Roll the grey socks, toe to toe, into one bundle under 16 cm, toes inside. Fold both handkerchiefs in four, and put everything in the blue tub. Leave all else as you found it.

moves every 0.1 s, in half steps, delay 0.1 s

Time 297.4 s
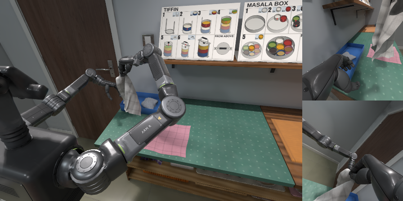C533 R453589451460590519419456538000t510546623i518551625m503555629r488547622l473549609e509594371 L427643483528585455409510461049t515485625i521421626m504421625r488420621l472418610e354618430

hold
hold
hold
hold
hold
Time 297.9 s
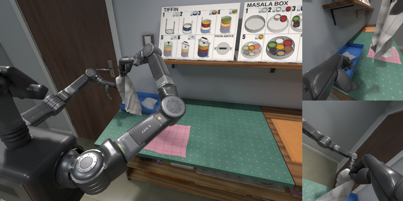C533 R453589451460590519419456538000t510546623i518551625m503555629r488547622l473549609e509594371 L427643483528585455409510461049t515485625i521421626m504421625r488420621l472418610e354618430

hold
L503492486496486498500t500497500i500503500m500502500r500502500l500501500
L506486472494472494500t500494500i500505500m500505500r500505500l500503500
L506482462492462491500i500506500
L507480460491460489500t500499500i500502500m500501500r500505500l500504500
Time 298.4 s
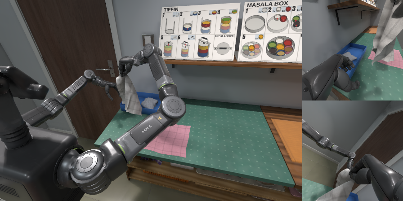C533 R453589451460590518419456538000t510546623i518551625m503555629r488547622l473549609e509594371 L428641480535583457414510450042t515481625i521424626m504424625r488423621l472420610e348624429

L511480459489460491500t500494499i500504499m500502500l500504500e439542488
L513482458489460491500t500499500i500502500r500501500l500500499e446532488
L519486456488462493500t500495499i500504500r500501500l500502500
L530488454488462493500t500501500i500499500m500501500
L543496457491472497500i500499500l500502500
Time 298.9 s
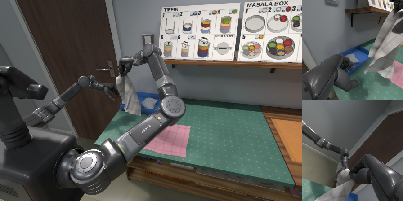C533 R453589451460590519419456538000t510546623i518551625m503555629r488547622l473549609e509594371 L431638472552577465434511426035t515478624i521429626m504427625r488427621l472423609e333635426

L551504461490482499500
L549508472494490502500
L539508479495494503500
L521504488
L507500493
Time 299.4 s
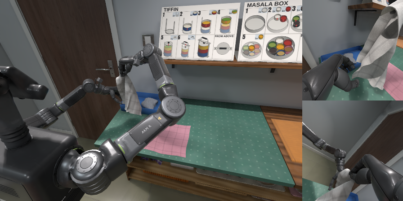C533 R453589451460590518419456538000t510546623i518551625m503555629r488547622l473549609e509594371 L443639463558575468447505416036t515478624i521428625m504427625r488428621l472425609e337637425

hold
hold
hold
hold
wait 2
Lt500496500i500505500m500505500r500504500l500505500
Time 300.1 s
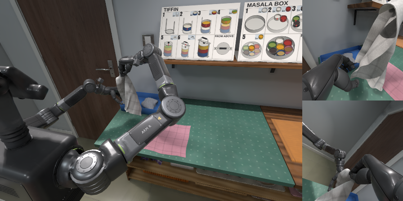C533 R453589451460590519419456538000t510546623i518551625m503555629r488547622l473549609e509594371 L444639463558575468447505415036t515478624i521428625m504427625r488428621l472425609e338637425

hold
Lt500496500i500506500m500505500r500504500l500505500
Lt500496500i500506500m500505500r500504500l500505500
Li500506500m500505500r500504500l500505500
Lt500496500i500506500m500505500r500504500l500505500
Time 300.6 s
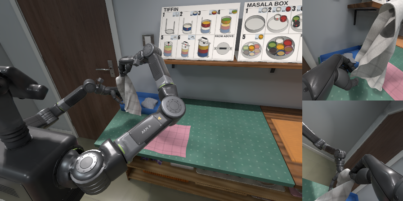C533 R453589451460590519419456538000t510546623i518551625m503555629r488547622l473549609e509594371 L444639463558575468447505415023t515473624i521436626m504435625r488433621l472432609e338637425

Lt500496500i500506500m500505500r500504500l500505500
Lt500496500i500506500m500505500r500504500l500505500
Lt500496500i500506500m500505500r500504500l500505500
Lt500496500i500506500m500505500r500504500l500505500
Lt499496500i500506500m500505500r500504500l500505500
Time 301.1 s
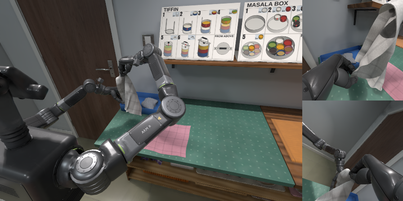C533 R453589451460590519419456538000t510546623i518551625m503555629r488547622l473549609e509594371 L444639463558575468447505415009t516467624i521445626m504442625r488440621l472440609e338637425

Lt499496500m500505500r500504500l500505500
Lt500496500m500505500r500504500l500504500
Lt500495500i500504499m500506500r500504500l501505500
Lt500495500i500504499m500506500r500504500l501505500
Lt500494500r500505500
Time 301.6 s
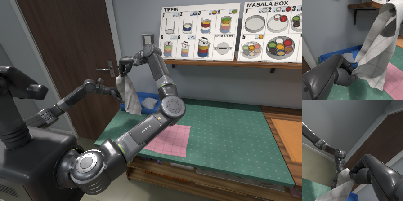C533 R453589451460590519419456538000t510546623i518551625m503555629r488547622l473549609e509594371 L444639463558575468447505415000t515463625i521449626m504451626r488446621l472448609e338637425

Lt500492499r500505500
Lt501489497i499506498m501504498r500505500l500501500
Lt502481493i498512496m501506497
Lt503473488i498516493m501508495
hold
hold
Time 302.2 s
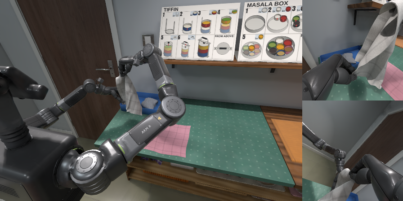C533 R453589451460590519419456538000t510546623i518551625m503555629r488547622l473549609e509594371 L444639463558575468447505415000t513461625i520449626m504452626r488453622l473451609e338637425

hold
Lt505475489
hold
hold
hold
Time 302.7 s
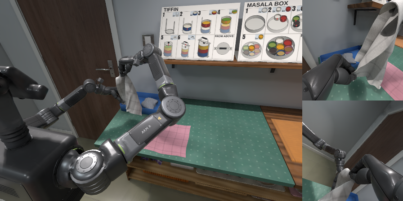C533 R453589451460590519419456538000t510546623i518551625m503555629r488547622l473549609e509594371 L444639463558575468447505415000t513460625i519449626m504452626r488453622l473451609e338637425

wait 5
R521516491495508496500 L482474502511502502500
R542534484489518495500e528506467 L466448503523504506500
R559548477487526494500e541512446 L453426505533506510500
R559552477486528497500e540514445 L453420502535506513500
R549560484484528498500 L460412500535506513500
R535566491483526499500 L470408498535504513500
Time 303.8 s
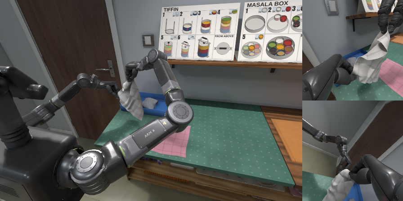C533 R463597448465592517424462553000t510546623i518551625m503555629r488547622l473549609e516596362 L436628465552583481443517419000t513461625i519449626m504453625r488453622l473451609e333630428

R515568497482524502500 L479406494532502512500
R501568502483524504500 L491404489530502513500e509428513
R489568505483522504500 L500402486528500513500
R483566507484520506500 L504404485528500513500
R479566509486518504500 L507412486524500511500
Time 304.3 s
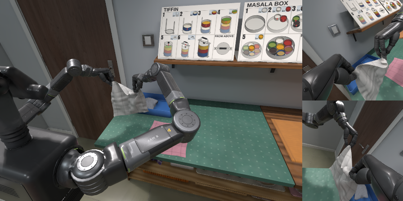C533 R467614447466594510438470573000t510546623i517550625m503555629r488547622l473549609e520601356 L432605464542591504439531427000t513461625i519449626m504453625r488453622l473451609e333614431

R479560509487516506500 L507420488521500510500
R483548507491512504500 L505434489517498508500
R486536504492510503500e498506504 L502446492516498506500
R493522500e500500500 L499466496
hold
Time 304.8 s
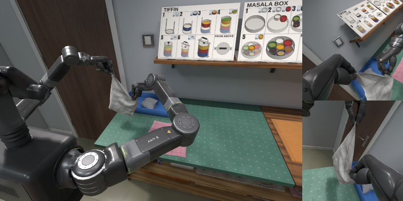C533 R463628449463593505449475582000t510546623i518550625m503555629r488547622l473549609e520605357 L434589462534592520437538433000t513460625i519449626m504453625r488453622l473451609e339601432

R501506497 L493492500
hold
hold
hold
hold
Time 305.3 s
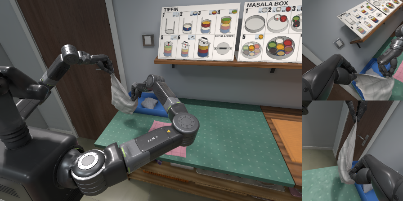C533 R463628450463593505450475583000t510546623i518550625m503555629r488548622l473549609e520605357 L434587462534592521436539433000t515459624i519447626m504454625r488453622l473451609e339600432

hold
hold
Rt507519492i502487495m501486493r499500500l499501500
R501500497t506506497i503497498m501496495r499508501l497508501
Rt505485501i502514501m501512498r499521502l498521501
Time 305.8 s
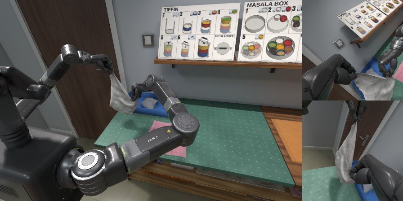C533 R463628450463593505450475583000t510546623i518550625m503556630r488548622l473549609e520605356 L434587462534592521436539433000t516459625i518447626m504456624r488453622l473451609e339600432

Rt504473502i501525501m501516498r500521500l500522500
R499496498500500500500t504471502i501524500m501515498r501519499l502518499
R501494497498502501500t501482500i500520497m500511497r501509498
R521498491490510507500t500495500i500507499m500505499r501505499l501505499
R542506487481518515500i500501500m500502500
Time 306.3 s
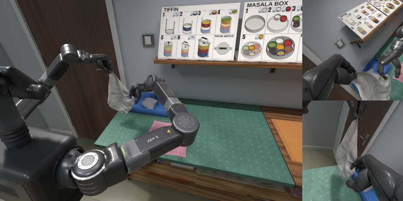C533 R463629449463593505450476583040t515519624i521574625m504573625r487573622l472574610e520605356 L434586462534592521437539433000t516459624i518447626m504456624r488453622l473451609e339600432

R557514481477524520500m500499500r500501500
R556518480478528522500t500501500i500497501
R555522478479528523500
R551524479481528522500i499498500
R543520481484526520500
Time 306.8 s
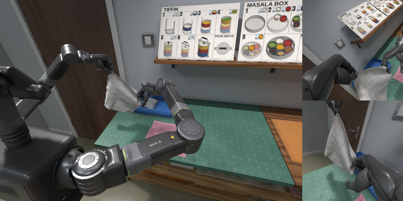C533 R474631446451587499468483593041t515519625i522575626m504575625r488575621l472577609e524607349 L434587462534592521437539433000t516459624i518446626m504456624r488453622l473451609e339600432

R535516484487522516500i500501500e510500472
R519508490492512510500i500501500
hold
hold
hold
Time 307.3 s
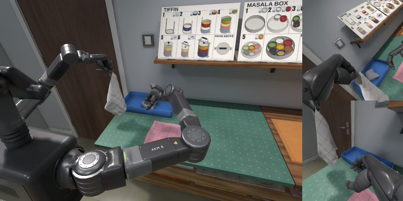C533 R482636442439579499486491599040t515519624i521574626m504574625r488575621l472577609e526608342 L434586462534592521437539433000t517458624i518445627m504456623r488453622l473451609e339600432

hold
hold
R496496498
hold
hold
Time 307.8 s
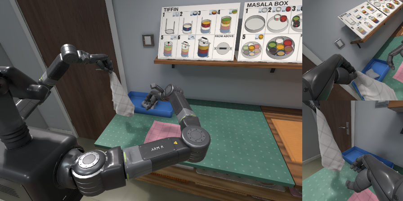C533 R482636442439579499486491599040t515519624i521574625m504574625r488575621l472577609e526608342 L434587462534592521437539433000t517457624i518446627m504457623r488453622l473451609e339600432

hold
hold
Li501520492
hold
Lt499480491
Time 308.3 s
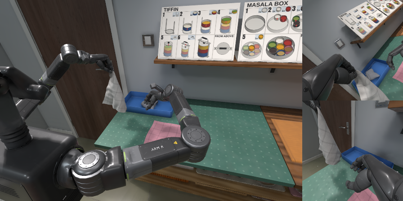C533 R482636442439579499486491599040t515519624i521574625m504574625r488575621l472577609e526608342 L434587462534592521437539433000t519455623i520445627m504458622r488453622l473451609e339600432

hold
Li494518493
hold
hold
hold
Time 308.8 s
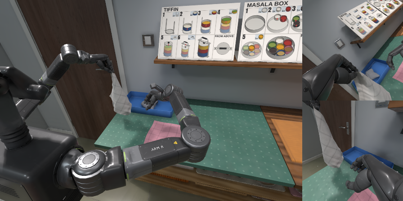C533 R482636442439579499486491599040t515519624i521574625m504574625r488575621l472577609e526608342 L434587462534592521437539433000t518455623i527448626m504458622r488453622l473451609e339600432

hold
hold
hold
hold
hold
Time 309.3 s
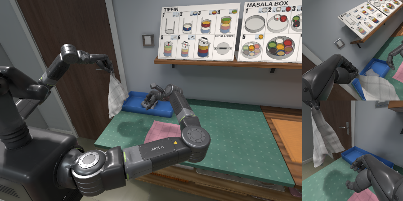C533 R482636442439579499486491599040t515519624i521574625m504574625r488575621l472577609e526608342 L434586462534592521437539433000t518455623i527448626m504458622r488453622l473451609e339600432

hold
hold
hold
hold
hold
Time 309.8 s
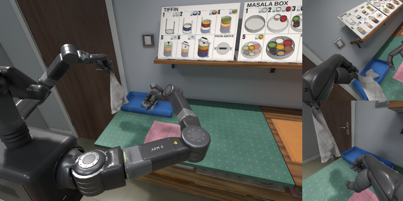C533 R482636442439579499486491599040t515519624i521574625m504574625r488575621l472577609e526608342 L434587462534592521437539433000t518455623i527448626m504458622r488453622l473451609e339600432

hold
hold
hold
hold
hold
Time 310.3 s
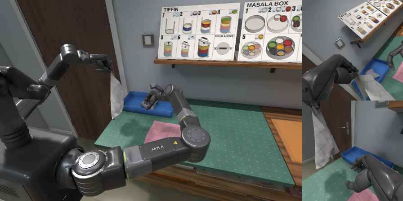C533 R482636442439579499486491599040t515519624i521574625m504574625r488575621l472577609e526608342 L434587462534592521437539433000t518455623i527448626m504458622r488453622l473451609e339600432

hold
hold
hold
hold
hold
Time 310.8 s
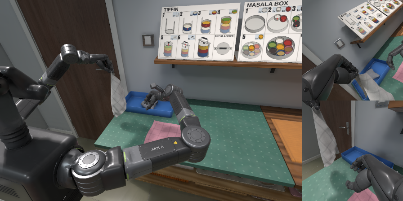C533 R482636442439579499486491599040t515519624i521574625m504574625r488575621l472577609e526608342 L434587462534592521437539433000t518455623i527448626m504458622r488453622l473451609e339600432

hold
hold
hold
hold
hold
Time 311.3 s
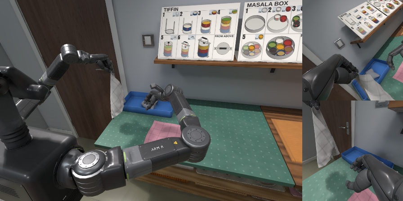C533 R482636442439579499486491599040t515519624i521574625m504574625r488575621l472577609e526608342 L434587462534592521437539433000t518455623i527448626m504458622r488453622l473451609e339600432

hold
hold
hold
hold
hold
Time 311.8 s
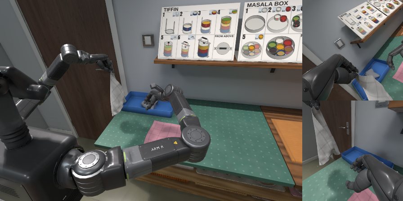C533 R482636442439579499486491599040t515519624i521574625m504574625r488575621l472577609e526608342 L434587462534592521437539433000t518455623i527448626m504458622r488453622l473451609e339600432

hold
hold
hold
hold
hold
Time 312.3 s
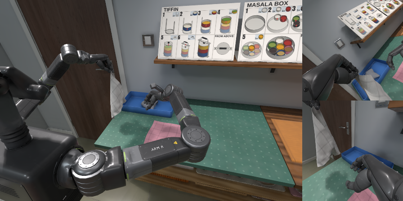C533 R482636442439579499486491599040t515519624i521574625m504574625r488575621l472577609e526608342 L434587462534592521437539433000t518455623i527448626m504458622r488453622l473451609e339600432

hold
hold
hold
hold
hold
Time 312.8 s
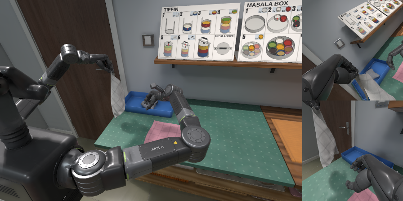C533 R482636442439579499486491599040t515519624i521574625m504574625r488575621l472577609e526608342 L434587462534592521437539433000t518455623i527448626m504458622r488453622l473451609e339600432

hold
hold
hold
hold
hold
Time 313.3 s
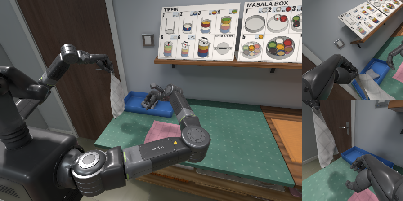C533 R482636442439579499486491599040t515519624i521574625m504574625r488575621l472577609e526608342 L434587462534592521437539433000t518455623i527448626m504458622r488453622l473451609e339600432

hold
hold
hold
L497498499500512500500
L497498499503522501500
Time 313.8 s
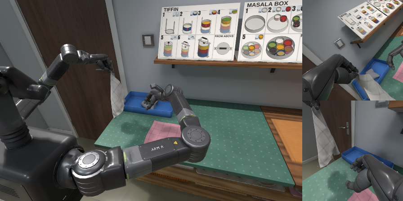C533 R482636442439579499486491599040t515519624i521574625m504574625r488575621l472577609e526608342 L434587462534592521437539433000t518455623i527448626m504458622r488453622l473451609e339600432

L496498501503528501500
L496498501503530501500
L496496501503530501500
L497498499504530499500
L497498499504530499500
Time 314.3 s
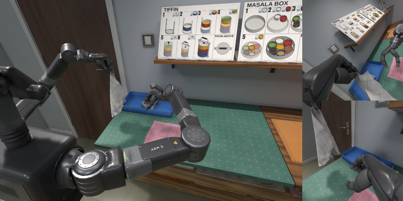C533 R482636442439579499486491599040t515519624i521574625m504574625r488575621l472577609e526608342 L434587462537592516425539448000t518455623i527448626m504458622r488453622l473451609e338603432

L497498499503530501500
L497496499503530501500
L497496499503530501500
L497498499503530501500
L496498501503530501500
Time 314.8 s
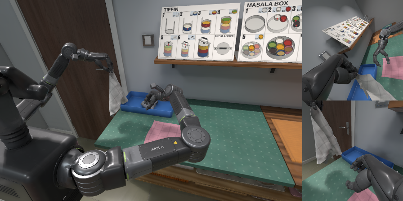C533 R482636442439579499486491599040t515519624i521574625m504574625r488575621l472577609e526608342 L434586462540591508413540472000t517455623i526449626m504457623r488453622l473451609e340604432

L496498498503530501500
L496498498503530501500
L497498499503530501500
L497498499503528501500
L497496499503528501500
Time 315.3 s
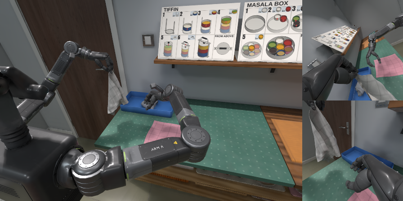C533 R482636442439579499486491599040t515519624i521574625m504574625r488575621l472577609e526608342 L434587462540592500409540493000t517454623i526449626m504457623r488453622l473451609e344603432

L497498499503528501500
L497498499503524501500
L497498499503518501500
L498496497503510501500
L496498498
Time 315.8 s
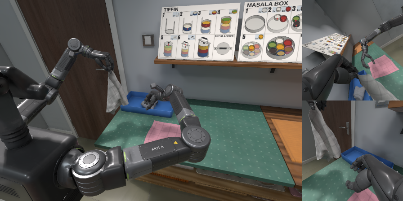C533 R482636442439579499486491599040t515519624i521574625m504574625r488575621l472577609e526608342 L434586462539592493410540516000t517454623i526450626m504456624r488453622l473451609e350600431

hold
L497498499500500500500
hold
hold
L496498498
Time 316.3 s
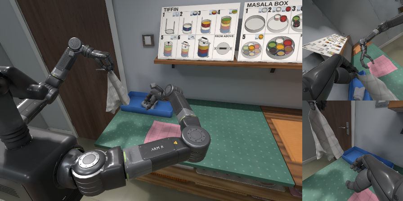C533 R482636442439579499486491599040t515519624i521574625m504574625r488575621l472577609e526608342 L434586462538592493410539518000t517454623i526450626m504457623r488453622l473451609e351599431

hold
hold
hold
hold
hold
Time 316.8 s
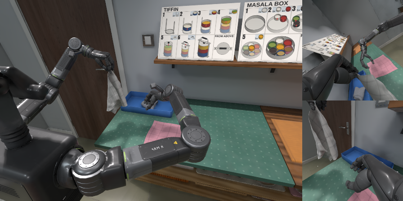C533 R482636442439579499486491599040t515519624i521574625m504574625r488575621l472577609e526608342 L434586462538592493410539518000t517454623i526450626m504456624r488453622l473451609e351599431

hold
hold
hold
hold
hold
